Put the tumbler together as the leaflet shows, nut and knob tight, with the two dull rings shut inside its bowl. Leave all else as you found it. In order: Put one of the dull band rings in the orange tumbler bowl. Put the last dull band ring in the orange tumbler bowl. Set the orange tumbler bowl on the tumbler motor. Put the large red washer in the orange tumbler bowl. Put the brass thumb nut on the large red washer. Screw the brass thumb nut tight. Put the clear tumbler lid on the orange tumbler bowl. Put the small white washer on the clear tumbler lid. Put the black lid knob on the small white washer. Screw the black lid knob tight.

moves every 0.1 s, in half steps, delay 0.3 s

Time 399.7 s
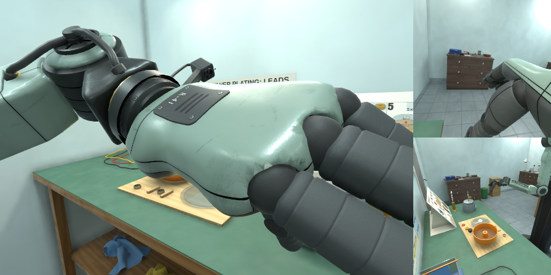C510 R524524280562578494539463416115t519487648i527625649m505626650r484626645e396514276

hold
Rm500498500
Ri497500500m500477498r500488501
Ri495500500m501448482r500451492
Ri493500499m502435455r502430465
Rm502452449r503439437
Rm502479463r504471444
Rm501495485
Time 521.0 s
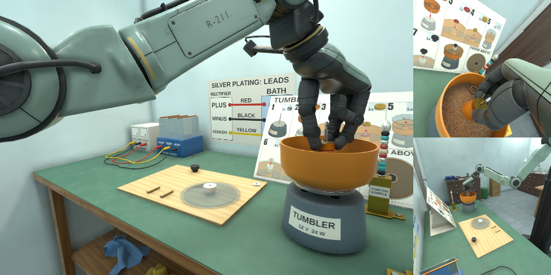C510 R554521350500600501599500517021t519536649i531576650m508576650r486551568e453494304

R500500498498572500500t502513497i499493498m500493497
R500500498498574501500t502510497i499495498m500494497
R500500500500574502500
R500500500500570500500t504512497
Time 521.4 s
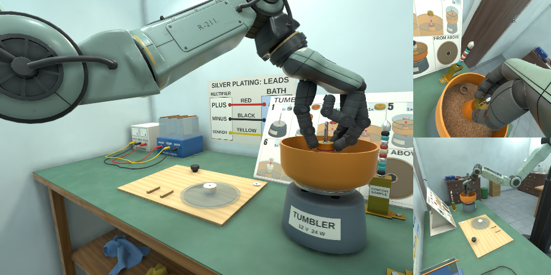C510 R554521350500600501592500462021t518536649i531575650m508576650r486552567e455489313

R500500500498544500500t507514497i499494499m500493498
R500498500t508516496i498493498
Ri498492498
R502500500t509516496m499494498
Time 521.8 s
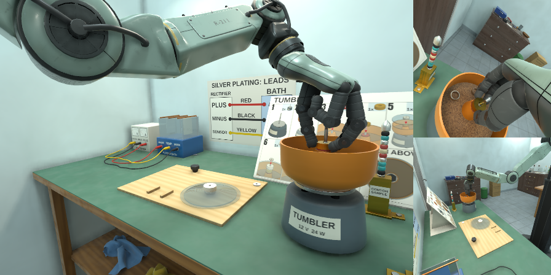C510 R554521350500600500565500424021t515535648i531575650m508575649r486552567e462479322

hold
hold
R502500500500522500500
R502500500500540500500
R501500502500528500500t510516496
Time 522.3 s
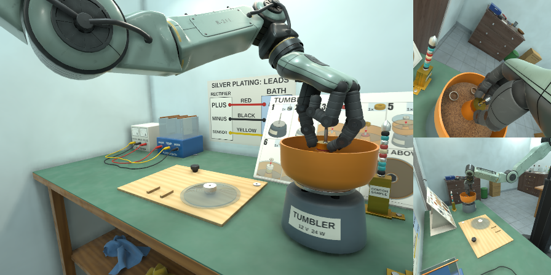C510 R554521350500600500565500424020t516535648i531575650m507574649r486552567e462479322

R500500500500510500500
hold
hold
Rt506513497i499494498m500495498
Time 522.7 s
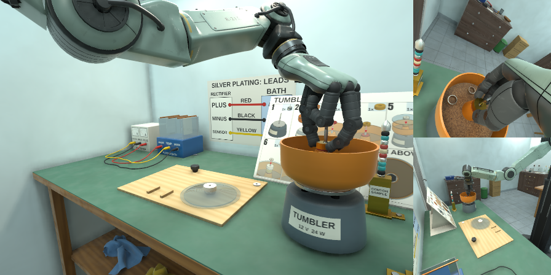C510 R554521350501600500549500413021t518535648i531575650m507575650r486552567e465473325

R500500500t502504499i500498499m500498499
R500500500500498500500t500499500i500501500m500501500
R500500500500494500500
R500500500500484500500t500499500i499501500m500501500
R500500500500476500500i500501500m500501500
R500500500500466500500t500497500i500503500m500503500
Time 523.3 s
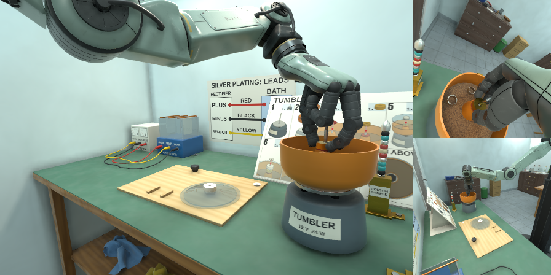C510 R554521350500600500551500414023t518534649i531576650m507576650r486552567e465473325

R500500500500458500500t501495500i500506500m500505500r500499503
R499500498500456500500t501496500i500505500r500497507
R499500498500458500500t501499500m501503500r500497508
R500500500502474500500t501501500r500498508
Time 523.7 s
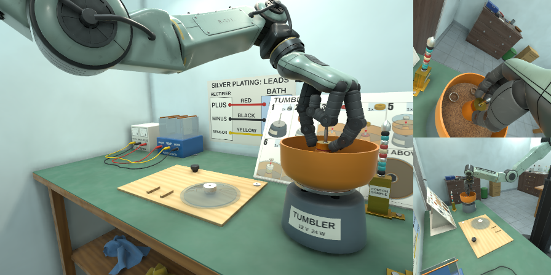C510 R554521350500600500568500427027t518532649i531578650m507578650r486552567e460481321

R500500500r500499506
hold
Rr500500502
Rt500502500i500498500m500498500
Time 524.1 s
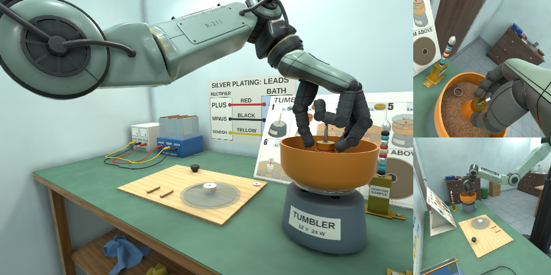C510 R554521350500600500584500446034t519530649i531582650m508582650r486548577e457486317

Rt500505500i500495500m500495500
Ri500495500m500495500
Rt500505500i500494500m500495500
Rt500499500i500494500m500495500
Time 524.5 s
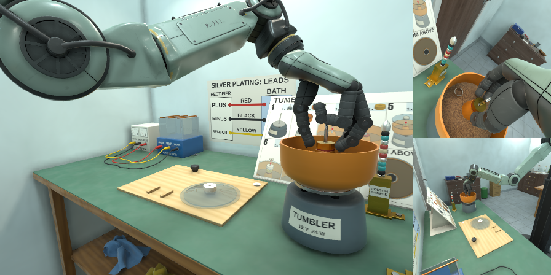C510 R554521350500600500584500446031t519531649i531582650m508581650r486548580e457486317

Rt500504499i499497499m500497499
Rt502516496i498493498m499493497r500501497
Rt503527492i498489496m499489495r500500496
R500500500500502500500t503529489i498487495m499488494
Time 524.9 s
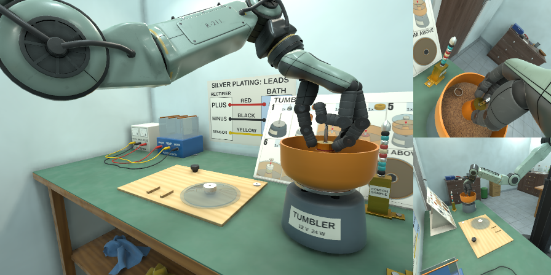C510 R554521350500600500584500446024t519533649i531576651m508576651r486548580e457486317

R500500500500514500500t504529490i498485495m500486494r500500497
R500500500500528500500r500500497
R500498500500534500500r500500497
R500498500498534500500r500501497
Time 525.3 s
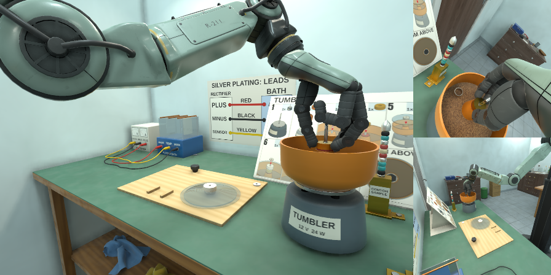C510 R554521350500600500583500444020t518536648i531576650m508575649r486548576e458485317

R500498500498534500500t507528490r500501497
R500498498500534500500
R500500498500534500500t510529490r500501497
R500500498500530500500
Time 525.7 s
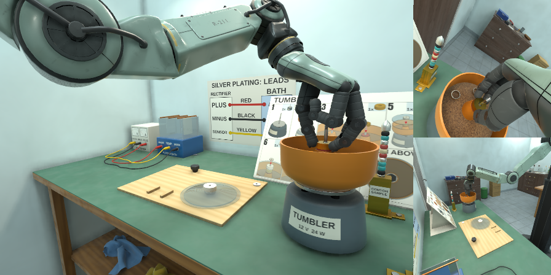C510 R554521350500600500566500425020t515536648i531575650m509575649r486549572e462478322

R499498498500518502500
R499498498500508502500t512529490r500501498
hold
hold
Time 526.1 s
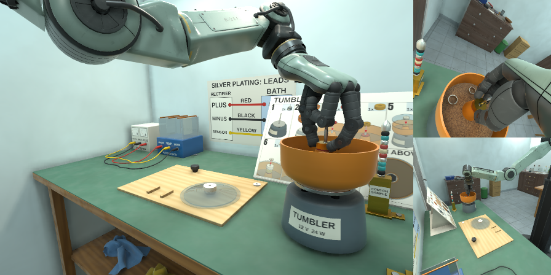C510 R554521350501600500548500412019t515536648i531574649m509576650r486550569e466472326

R498500500500510500500
R500500500500520500500
R500498500500516500500
R499498498t512529490m498485494
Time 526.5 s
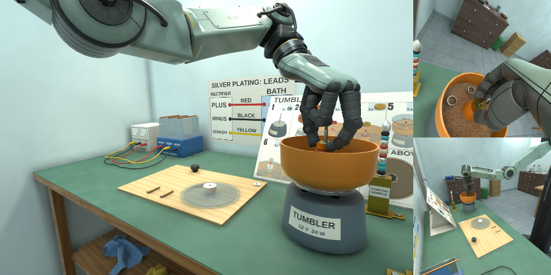C510 R554521350500600500545500411019t516536648i531574649m509575650r486551567e467470326

hold
hold
R499500498502512500500
R498500500500520500500
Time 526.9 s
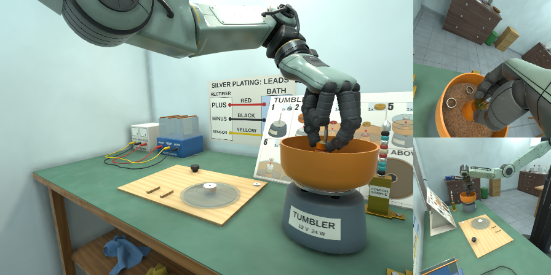C510 R554521350500600500538499407019t517536648i531573649m508575650r486551567e469467327

R498498500500516500500
Rt511530489
hold
hold
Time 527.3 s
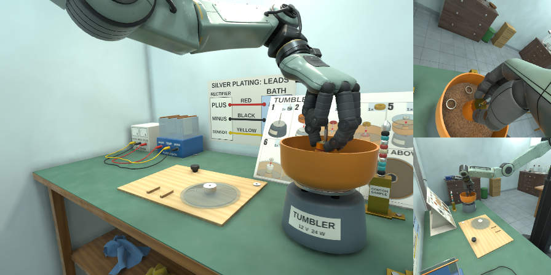C510 R555521350501600500530500405019t518536648i531574649m508575650r486551567e471463329

R499500498500508500500
R500500500500512500500
R500500500500514500500
R499500498500514500500
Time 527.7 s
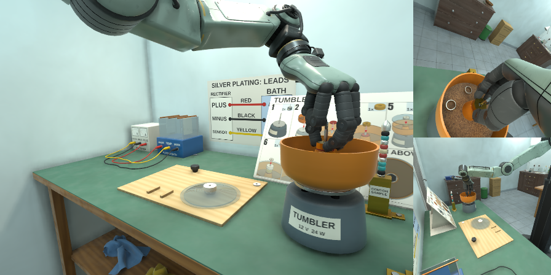C510 R554521350501600500527500404019t518536648i531574649m508575650r486551567e471462329

hold
Rt512530490
hold
hold
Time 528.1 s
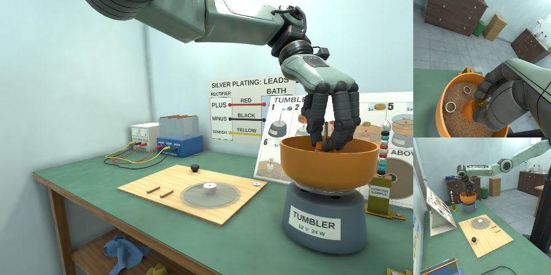C510 R555521350501600500520500402019t518536648i531573649m507575650r486551567e474457330

R500500500500510500500
R500500500500516500500
R500500500500514500500
R499500498502512500500
hold
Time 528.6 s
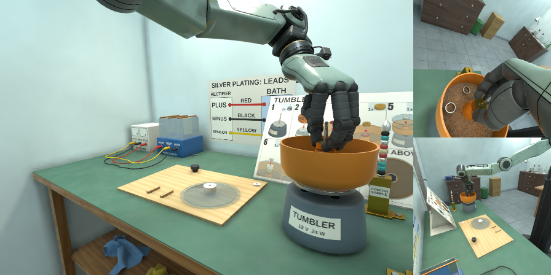C510 R555521351501600500515499401019t518536649i532573649m507576650r486551567e476452332

R499498498500504500500t513530489
hold
hold
Rt507515496i498493498m500493497
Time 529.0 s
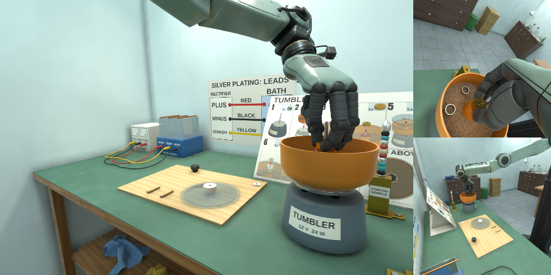C510 R554521350500600500510500401019t518536649i532574649m507575650r486551567e477448332

Rt499500500i500499500m500500501
Rt500499500i500501500m500501500
hold
Rt502500500i500501500m500501500
Ri500501500m500501500
R500500500t502496500i500505500m500505500r500500501
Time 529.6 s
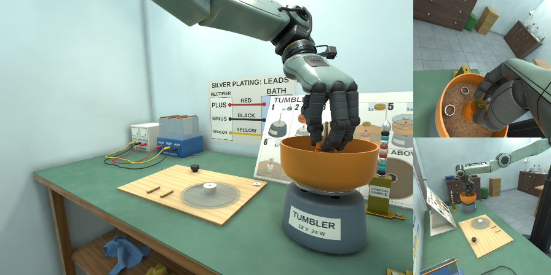C510 R554521350501600500510500400024t516533649i532575650m507577650r486551567e477447332

Rt502493500i499509500m500507500r500498506
Rt503494500
Rt501498500i499504500m501503500r500499506
Rr500499507
Rr500499506
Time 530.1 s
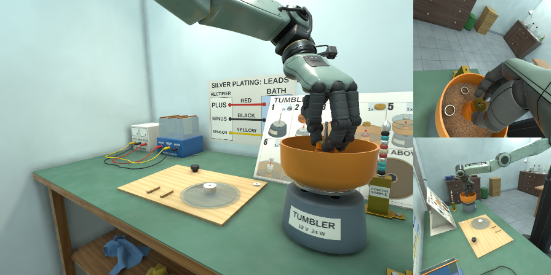C510 R554521350501600500509500400035t518528649i532582650m507582650r486550570e478447332

R500494502t500501500
R500480500500496500500r500500502
R500472500500490500500
R500472500500482500500
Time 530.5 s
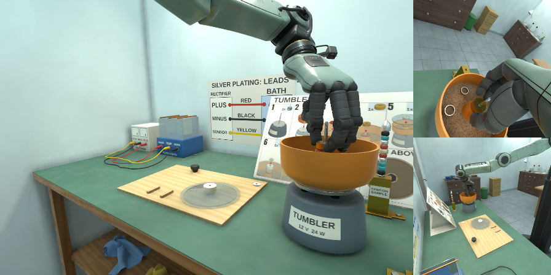C510 R554521350500600500509500400037t519528649i531584650m508584650r486548578e478447332

R500472500500478500500
R498474500500478500500
R498472501500474500500
R495470503498466500500
